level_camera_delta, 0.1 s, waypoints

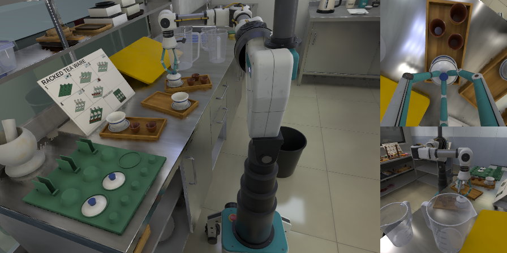R -145 535 1285, 0 100 0, -34 0 -94, 18, tips 0 -15 199, 14 8 199, -13 9 199. Base. Camera 1475, -5 59 81, 100 9 0

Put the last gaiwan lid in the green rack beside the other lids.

R500499499499500500485t500508498i492495497m510493497 B500499500
